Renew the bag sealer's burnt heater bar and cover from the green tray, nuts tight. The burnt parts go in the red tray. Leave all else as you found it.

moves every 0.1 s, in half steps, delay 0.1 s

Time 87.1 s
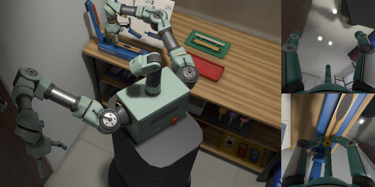C553 R466828591500600499453500412021t500481646i515509646m484510646e531766563 L411785378500600500583500556142t500582647i571459647m429459647e392742442

R503496499500372500500
R501496498500372500500
R501496498500372500500
R501496498500370500500
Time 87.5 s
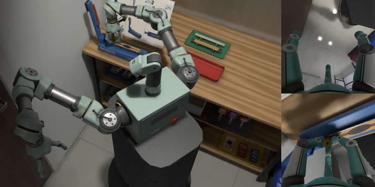C553 R467828591501600500530499405021t500481646i515509646m484510646e531764562 L411785378500600500583500556142t500582647i571459647m429459647e392742442

R501496498499372502500
R500496496499372502500
R500496496499372502500
R500496496500378500500
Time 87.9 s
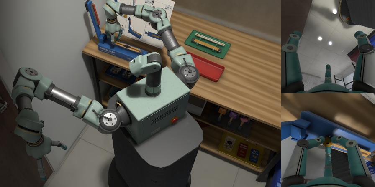C553 R467828592501600500589499454021t500481646i515509646m484510646e530763562 L411785378500600500583500556142t500582647i571459647m429459647e392743442

R500496496500414500500
hold
hold
Rm518487489
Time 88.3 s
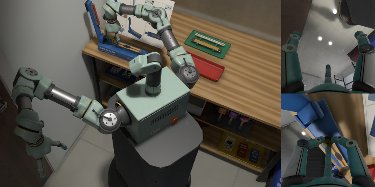C553 R467828592501600500600499510021t500481646i515509646m484510646e530762562 L411785378500600500583500556142t500582647i571459647m429459647e392742442

hold
Rt500511494i486491492m513490492
Rt500504499i495497498m505496498
R501496494500504500500t500499500i501500500m499500500
Rt500498500i502501500m498501500
R502496497500510500500t500497500i502501500m497501500
R502498497500546500500t500496500i502501500m496502500
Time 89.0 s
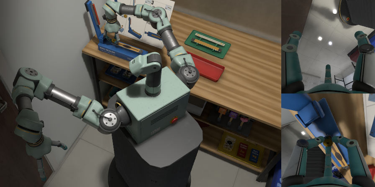C553 R466828591501600500600499509025t500479646i518510647m483511646e530762562 L411785378500600500583500556142t500582647i571459647m429459647e392742442

R503498499499586502500t500495500i505503499m495503500
R504498498499618502500m496502500
R504498500500626500500i503502500
R504498498500628500500
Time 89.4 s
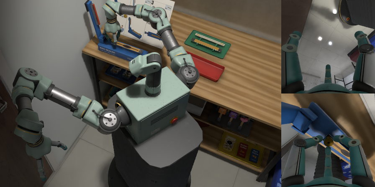C553 R466828591500600500595500468035t500474646i522513646m478513646e530762562 L411785378500600500583500556142t500582647i571459647m429459647e392742442

R503498499500628500500
R504498498500630500500
R503498499500630500500
R504498500500628500500
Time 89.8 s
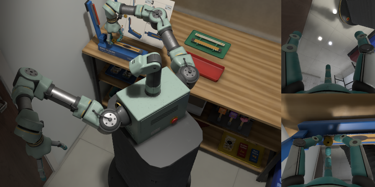C553 R466828591500600499543499410037t500474646i523514647m477513646e531763562 L411785378500600500583500556142t500582647i571459647m429459647e392742442

R503498499500628500500
R504498498500628500500
R504498498500628500500
R504498498500628500500
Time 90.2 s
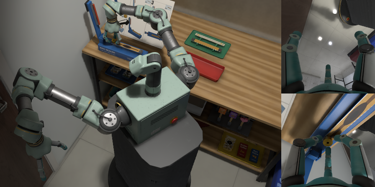C553 R466828591500600500457500410037t500474646i523514647m477513646e531765562 L411785378500600500583500556142t500582647i571459647m429459647e392742442

R503498499500628500500
R503498499500628500500
R503498499500628500500
R503496499500630500500
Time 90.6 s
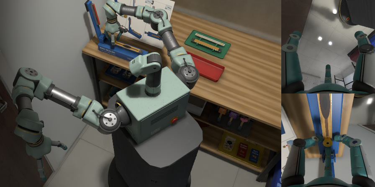C553 R466828591500600500409500458037t500474646i523514647m477513646e531766563 L411785378500600500583500556142t500582647i571459647m429459647e392742442

R504498498500630500500
R504496498500628500500
R504498498500620500500
R503498499500584500500
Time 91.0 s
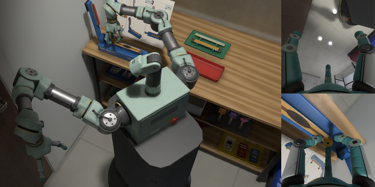C553 R466828591500600500406500535037t500474646i523514647m477513646e532768563 L411785378500600500583500556142t500582647i571459647m429459647e392742442

hold
hold
R503496499502502501500
hold
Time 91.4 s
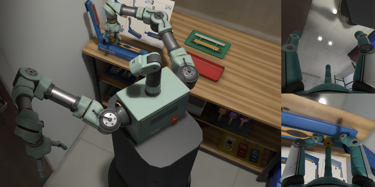C553 R466828591500600500426500567037t500474646i523514647m477513646e532769563 L411785378500600500583500556142t500582647i571459647m429459647e392742442

hold
hold
R502500497498496499500t500503500i497498500m503498500
Rt500504500i496497500m504498500
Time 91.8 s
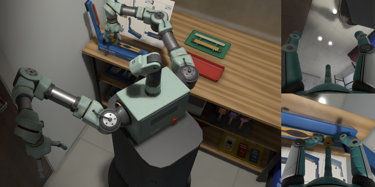C553 R466828591500600501426499567037t500474646i523514647m477513646e532768563 L411785378500600500583500556142t500582647i571459647m429459647e392742442

R502500497498496499500i496497500m504498500
R504498498t500504500i496497500m504497500
Rt500504501i496498500m504497500
R504498498499492502500i495498500m500499500
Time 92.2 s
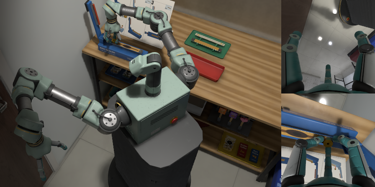C553 R466828591500600500425501566027t500479646i519510647m481511647e531769563 L411785378500600500583500556142t500582647i571459647m429459647e392742442

R504498498499456502500t500504500i495498500m499500500
R504498498500414500500t500506500i500500499
R503498499500384500500t500503499i496497498m505497498
R503498499500374500500t500508496i489493494m514493494
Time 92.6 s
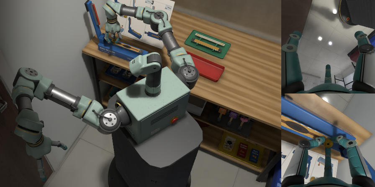C553 R467828591500600499408501539024t500482648i516510647m480511647e532768563 L411785378500600500583500556142t500582647i571459647m429459647e392742442

R502498501500372500500t500514492i482489490m522489489
R502496501502370501500t500517491i480490488m523488487
R500496500501370503500i481491489
R501496498499370502500t500516492m521489488
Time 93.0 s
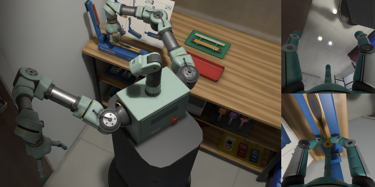C553 R467828591501600500408501462020t500483646i515507646m482510647e531766563 L411785378500600500583500556142t500582647i571459647m429459647e392743442

R501496498500372500500i480492489
R499496497500372500500
R499496497500372500500
R499496494499370502500
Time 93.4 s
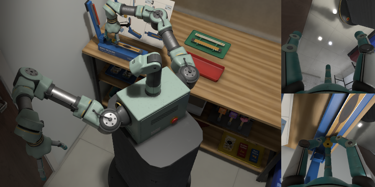C553 R467828591501600500462500407020t500483646i515507646m482510646e531765562 L411785378500600500583500556142t500582647i571459647m429459647e392743442

R499496494500370500500
R499496494499370502500i480493489m521488488
R500496493500370500500
R500496493499372502500
